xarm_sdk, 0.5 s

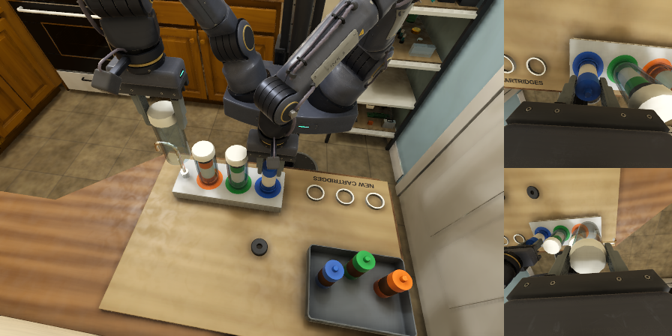R 486 -236 316, 0 0 -100, 3 -100 0, 57. L 434 -28 128, 0 0 -100, 2 -100 0, 38. Base. Camera 814 -12 660, -58 -9 -81, -17 98 1
right.set_servo_cartesian([486.5, -236.3, 316.2, -179.9, 0.0, 1.5])
right.set_gripper_position(437)
left.set_servo_cartesian([433.8, -27.8, 127.7, -179.9, 0.0, 1.0])
left.set_gripper_position(294)
base.move(0.0, 0.0, 0.0)

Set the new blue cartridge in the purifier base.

right.set_servo_cartesian([486.5, -236.3, 316.5, -179.9, 0.0, 1.5])
right.set_gripper_position(360)
left.set_servo_cartesian([433.7, -27.7, 125.9, -179.9, 0.0, 1.0])
left.set_gripper_position(433)
